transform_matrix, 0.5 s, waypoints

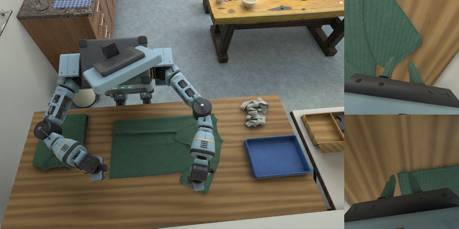R 572 -126 66, 0 1 -100, -100 -6 0, 34. L 668 362 63, 4 0 -100, 100 6 4, 36. Base. Camera 858 216 1172, -49 5 -87, 9 100 1
right matrix: 0.060 -0.998 -0.002 0.572 -0.998 -0.060 0.011 -0.126 -0.011 0.002 -1.000 0.066; gripper: 0.034
left matrix: -0.056 0.998 0.040 0.668 0.998 0.056 0.001 0.362 -0.001 0.040 -0.999 0.063; gripper: 0.036
base: 0.000 0.000 0.000

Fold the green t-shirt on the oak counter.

right matrix: 0.003 -1.000 -0.002 0.565 -1.000 -0.003 0.011 -0.100 -0.011 0.002 -1.000 0.048
left matrix: 0.000 1.000 -0.006 0.682 1.000 0.000 0.001 0.406 0.001 -0.006 -1.000 0.043
